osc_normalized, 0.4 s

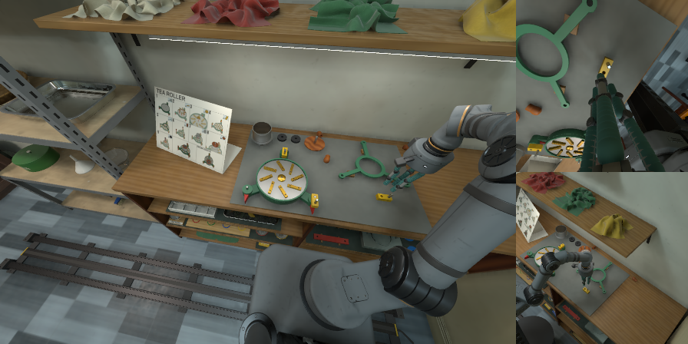R 457 -267 107, 0 1 -100, -42 -91 -1, 23. Base. Camera 12 182 676, 58 11 -81, 18 -98 0

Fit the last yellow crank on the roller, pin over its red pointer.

[-0.048, -0.156, -0.089, -0.005, -0.003, 0.127, 0.64, 0.000, 0.000, 0.000]
